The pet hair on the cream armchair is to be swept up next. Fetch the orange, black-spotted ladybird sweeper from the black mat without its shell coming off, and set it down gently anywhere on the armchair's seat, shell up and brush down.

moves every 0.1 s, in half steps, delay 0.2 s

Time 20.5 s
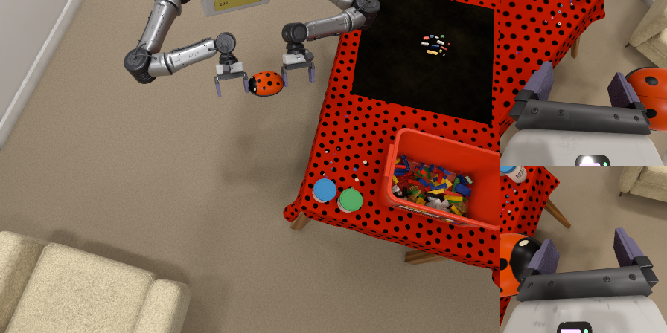C572 R496809416515564425402500481091e411801440 L558809429515564425402500480091e622794500

B508495486
B508495485
B508495484
B508495484
B508495484
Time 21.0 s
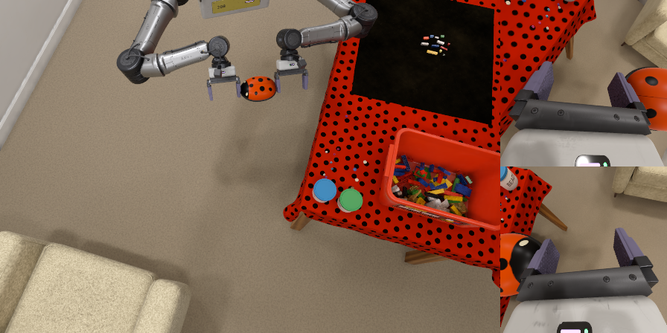C572 R487809412511564424401500486091e403801440 L550809421512564424401500485091e617794489

B509496485
B508496486
B507496487
R512500505499500498500 B506497489
B505497491
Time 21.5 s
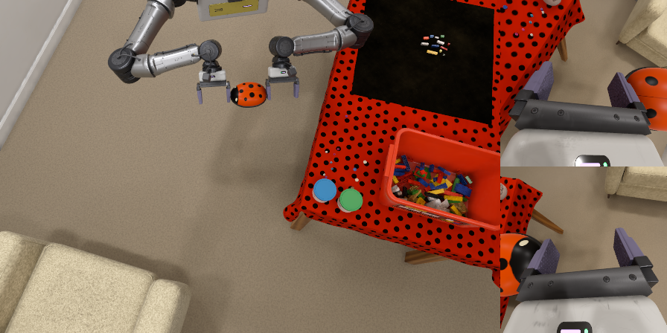C572 R478809407506564424400500492091e396801440 L541809413507564424400500490091e612794477

B504498493
R514498506
R514498506 B501500499
B501500498
B502499496
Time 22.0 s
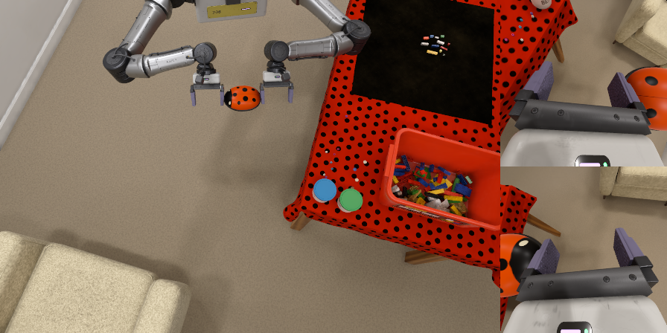C572 R474809405504564423400500495091e393801440 L537809409505564423400500493091e610794472

B503498493
B505497491
B507497489
B508497487
B508496486
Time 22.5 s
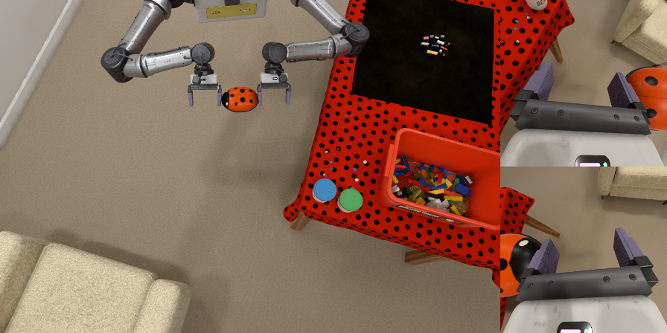C572 R470810405502564423400500497091e391801440 L534809407504564423400500495091e609794469

B509496485
B509496484
B509496484
B509497484
B509497485
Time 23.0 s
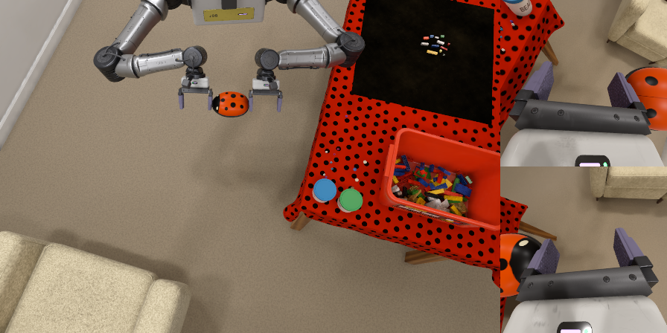C572 R462809401498564423400500503091e384801441 L525809400500564423400500500091e603794457

B508497486
B507497488
B506498490
B505499492
B504499494
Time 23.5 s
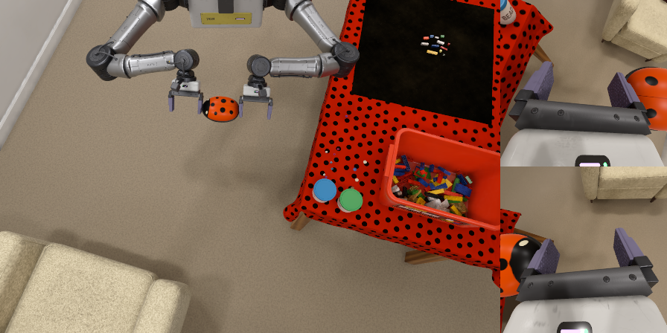C572 R453809398494564424400500508091e377801442 L516809393495564423400500506091e597794446

B502499496
hold
B501500498
B503499496
B505498493
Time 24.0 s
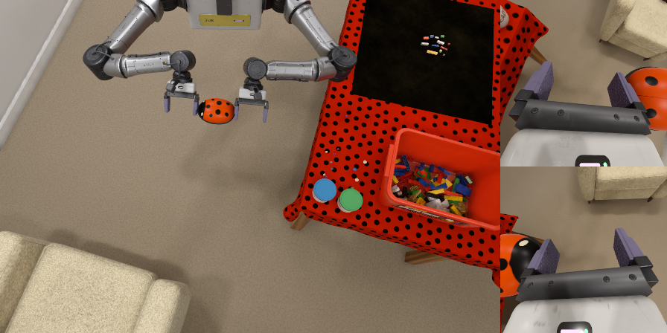C572 R449809397492564424401500510091e375801443 L512809391494564423400500508091e595794442

B506498490
B507498488
B508498486
B509498485
B509498484
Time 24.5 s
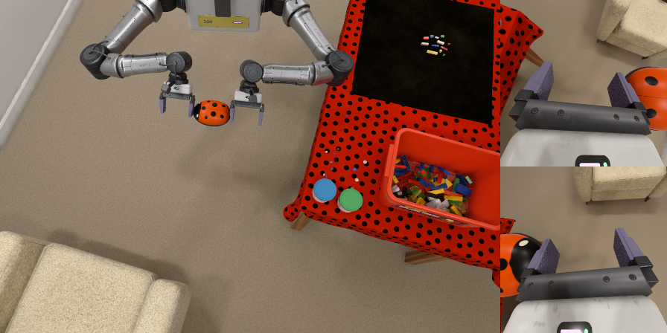C572 R445809396490564424401500513091e372801443 L508809388491564424401500511091e591794437

B509498484
B510498484
B510498485
B509498486
B507498487
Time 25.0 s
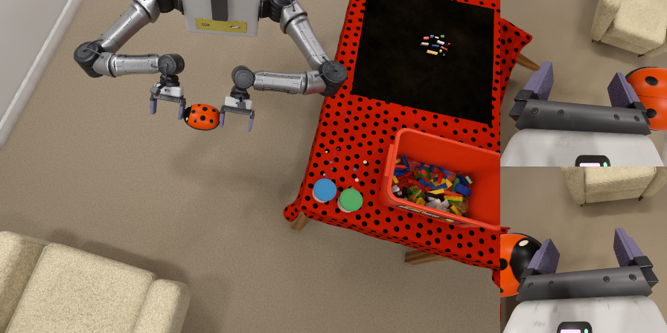C572 R436810393486564425402500519091e365801445 L498809382487564424401500517091e584794425

B506498489
B505499491
B504500493
B503500496
hold
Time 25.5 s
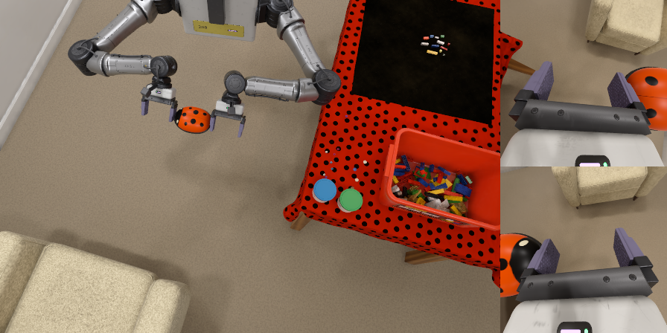C572 R428809392482564426403500524091e361801447 L490809378483564425402500521091e578794417

B502499497
B504499493
B506500489
B508499487
B508498486
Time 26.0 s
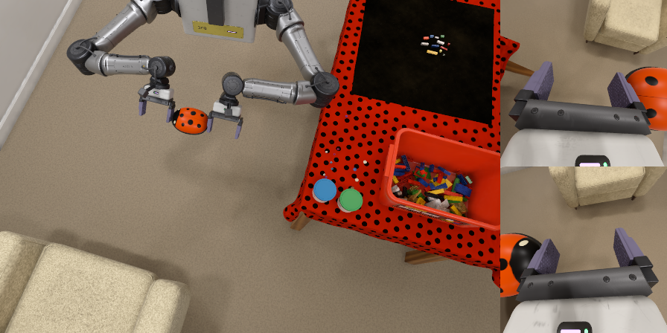C572 R426810391481564426403500525091e359801448 L487809376482564425403500523091e576794414

B508499487
B506500490
B503500494
B503500498
B510499500
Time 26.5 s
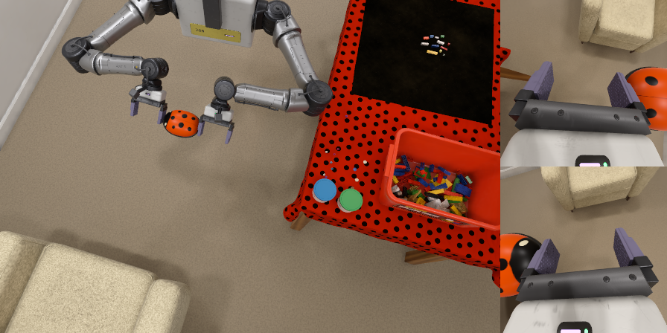C572 R418809390477564427405500530091e355801450 L479809372479564426404500528091e570794405

B523497501
B536497500
B547496500
B555495499
B560495499
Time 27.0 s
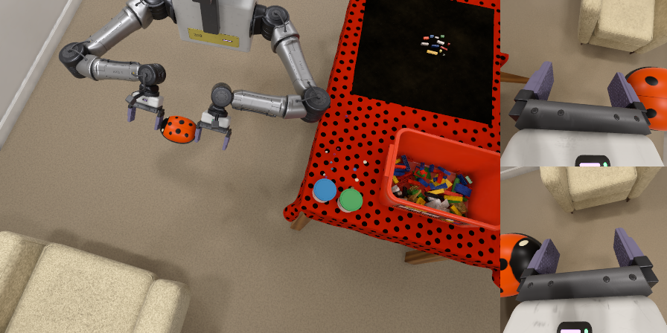C572 R416810382477564427405500530091e352801441 L477810364478564426404500528091e567794397

B562494499
B562494500
B558495500
B552495500
B544496500
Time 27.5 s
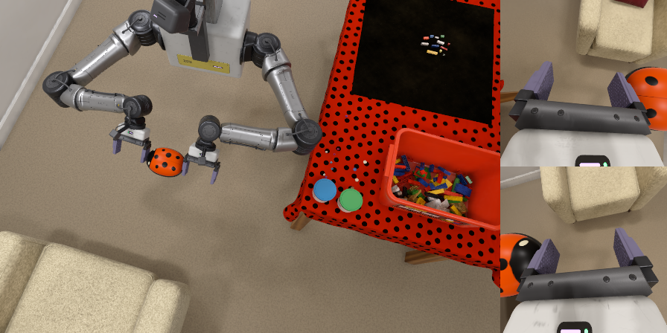C572 R407809350477564427405500530091e343801410 L467809332478564426404500528091e558794365

B533497499
B521498499
B509500500
hold
B500499500
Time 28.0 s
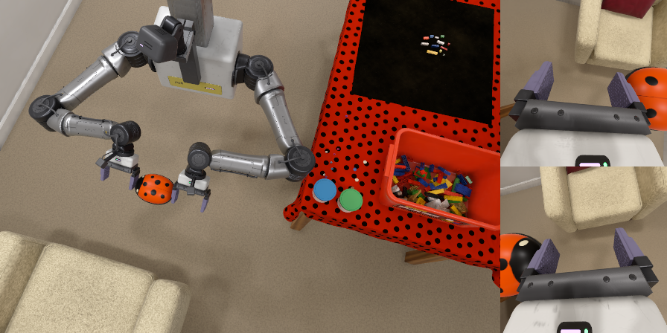C572 R400809329477564427405500530091e337801389 L461809310478564426404500528091e552794344

hold
B503500500
B504500500
B504500500
B504500500
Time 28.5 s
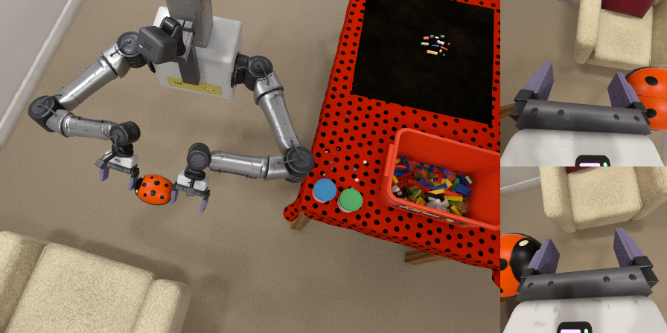C572 R400809328477564427405500530091e336801388 L461809310478564426404500528091e551794343

B505499500
B505499500
B506500500
B506500500
B506499500
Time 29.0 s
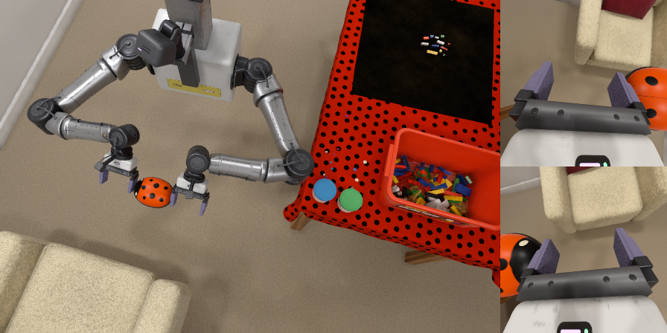C572 R399809326477564427405500530091e336801386 L460809308478564426404500528091e551794341

B507499500
B508500500
B508500500
B509499500
B509499500
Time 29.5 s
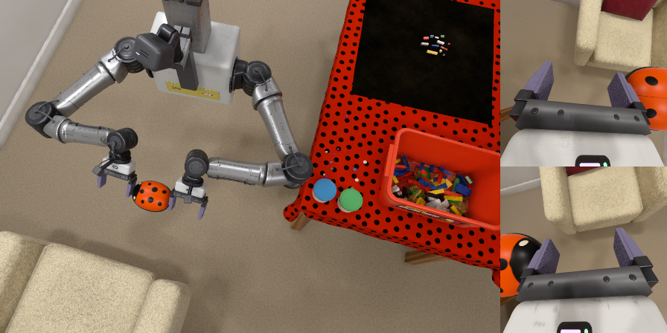C572 R398809323477564427405500530091e335801383 L459809304478564426404500528091e550794337

B509499500
B509499500
B510499500
B510499500
B510499500
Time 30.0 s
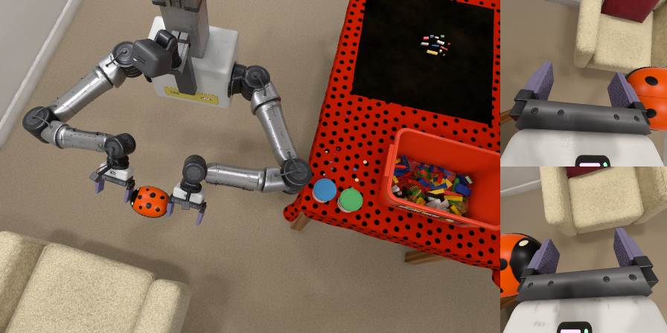C572 R397809318477564427405500530091e334801378 L458809299478564426404500528091e549794332

B510499500
B511499500
B511499499
B511499499
B511499500
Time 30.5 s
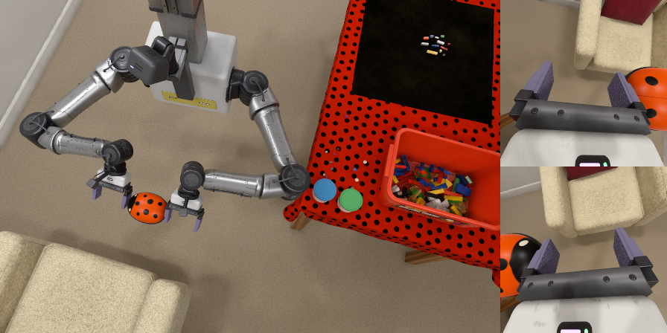C572 R396810312477564427405500530091e332801372 L456809294478564426404500528091e547794327

B511499500
B511499500
B511499500
B511499500
B510500500
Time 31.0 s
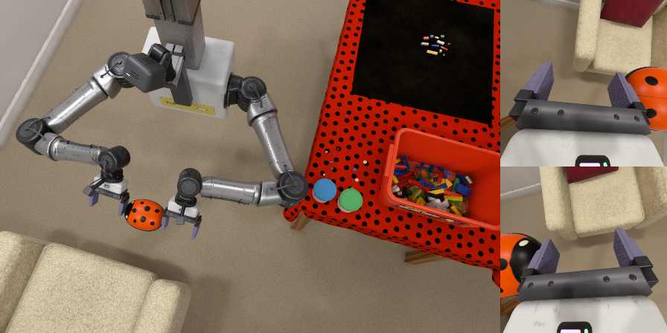C572 R394809306477564427405500531091e330801365 L454809287478564426404500528091e545794320

B510500500
B510499500
B510499500
B510499500
B509499500
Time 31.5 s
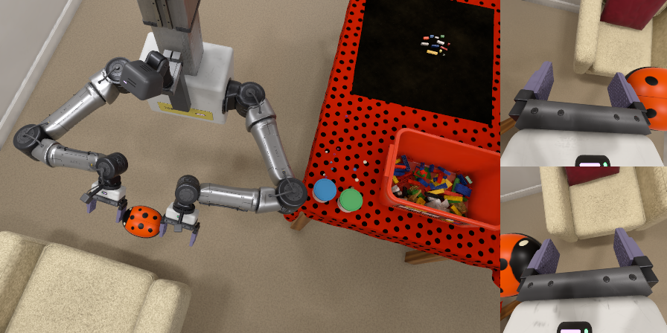C572 R392810301477564427405500531091e329801361 L453809282478564426404500528091e544794315

B509499500
B508499500
B508499500
B508500500
B507500500
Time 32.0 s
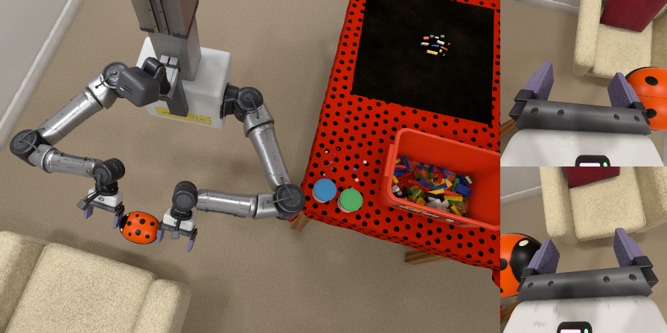C572 R391809296477564427405500531091e327801356 L451809278478564426404500528091e542794311

B507499500
B506499500
B506499500
B505500500
B505500500
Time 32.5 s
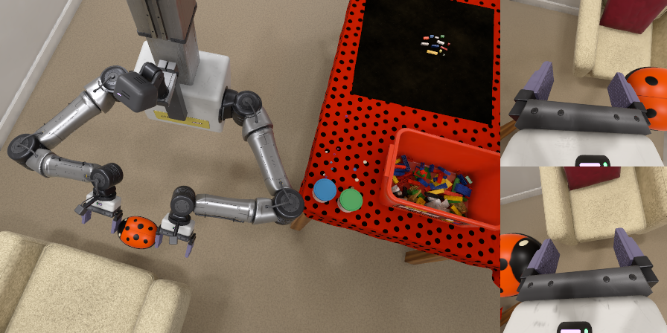C572 R390809292477564427405500531091e326801353 L450809274478564426404500528091e541794307

B504499500
B503500500
B503500500
hold
B502500500
